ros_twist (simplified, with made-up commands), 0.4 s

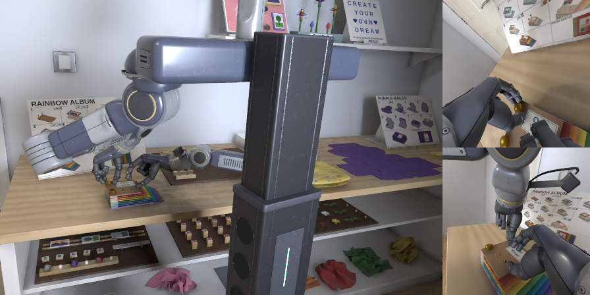R 418 132 70, 7 67 -74, 81 38 43, 29, tips 16 25 124, 23 69 125, 6 69 125, -10 40 66, -22 39 60. L 472 200 63, 0 1 -100, -71 -71 -1, 22, tips 15 -28 124, 24 -65 126, 7 -65 126, -10 -40 66, -22 -39 59. Base. Camera -657 515 556, 79 -53 -30, -54 -84 6

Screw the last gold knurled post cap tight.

right_twist: {linear: {x: 0.000, y: 0.000, z: 0.000}, angular: {x: 0.00, y: 0.00, z: 0.00}}
right_gripper: {position: 0.042}
right_thumb: {thumb_x: 0.000, thumb_y: 0.000, thumb_z: 0.000}
right_index: {index_x: 0.000, index_y: 0.000, index_z: 0.000}
right_middle: {middle_x: 0.000, middle_y: 0.000, middle_z: 0.000}
right_ring: {ring_x: 0.000, ring_y: 0.000, ring_z: 0.000}
right_little: {little_x: 0.000, little_y: 0.000, little_z: 0.000}
left_twist: {linear: {x: -0.001, y: 0.001, z: 0.002}, angular: {x: -0.01, y: 0.01, z: -0.38}}
left_gripper: {position: 0.006}
left_thumb: {thumb_x: 0.003, thumb_y: -0.029, thumb_z: -0.007}
left_index: {index_x: -0.002, index_y: 0.020, index_z: -0.005}
left_middle: {middle_x: -0.003, middle_y: 0.018, middle_z: -0.007}
left_ring: {ring_x: 0.000, ring_y: 0.000, ring_z: -0.002}
left_little: {little_x: 0.000, little_y: 0.000, little_z: 0.000}
cmd_vel: {linear: {x: 0.000, y: 0.000}, angular: {z: 0.000}}
